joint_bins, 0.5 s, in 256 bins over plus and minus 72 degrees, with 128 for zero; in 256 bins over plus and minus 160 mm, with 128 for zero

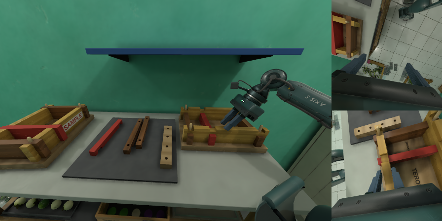R joints 137 96 -117 105 -64 90 -49, 376 -410 968, 23 47 -85, 90 -44 0, 27. L joints 156 55 -129 76 -61 116 -95, 400 422 1156, 0 -1 -100, -94 34 0, 110. Torso joints 283. Base. Camera 113 -36 1239, 81 -34 -47, -39 -92 0

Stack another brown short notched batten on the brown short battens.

125 114 133 141 121 110 177 63 128 128 128 128 128 128 128 255 128 128 128 128
